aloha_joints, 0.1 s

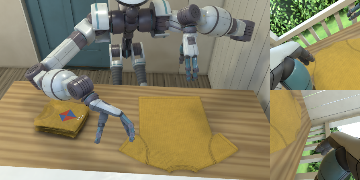R joints 98 47 -48 99 73 -50 -48, 906 -180 164, 69 0 -73, 20 96 19, 119, tips 21 -14 152, 30 130 154, 6 130 155. L joints 128 58 -63 130 74 -98 66, 629 195 277, 0 0 -100, -100 0 0, 119, tips 22 14 152, 30 -130 154, 6 -130 154. Torso joints 278. Base. Camera 1558 -196 944, -77 12 -63, 15 99 0
[2.232, 1.019, -1.095, 2.265, 1.288, -1.716, 1.149, 1.00, 0.022, 0.014, 0.152, 0.030, -0.130, 0.154, 0.006, -0.130, 0.154, 1.703, 0.823, -0.832, 1.729, 1.267, -0.875, -0.838, 1.00, 0.021, -0.014, 0.152, 0.030, 0.130, 0.154, 0.006, 0.130, 0.155, 0.278, 0.000, 0.000, 0.000]

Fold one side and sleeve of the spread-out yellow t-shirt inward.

[2.230, 1.020, -1.096, 2.266, 1.288, -1.714, 1.149, 1.00, 0.022, 0.014, 0.152, 0.030, -0.130, 0.154, 0.006, -0.130, 0.154, 1.778, 0.771, -0.884, 1.642, 1.394, -1.035, -0.793, 1.00, 0.021, -0.014, 0.152, 0.030, 0.130, 0.154, 0.006, 0.130, 0.155, 0.278, 0.000, 0.000, 0.000]
